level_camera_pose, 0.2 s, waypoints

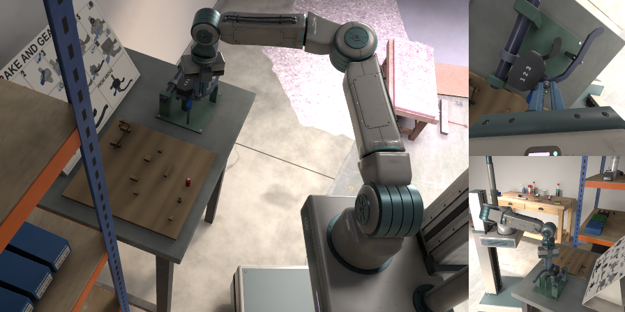R 27 903 876, 0 100 1, 96 0 29, 12. Base. Camera 1861, 11 80 58, 99 -14 0
R507726469500600501596500529012 B500500500

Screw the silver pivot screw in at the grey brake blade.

R507727469500600501575500566012
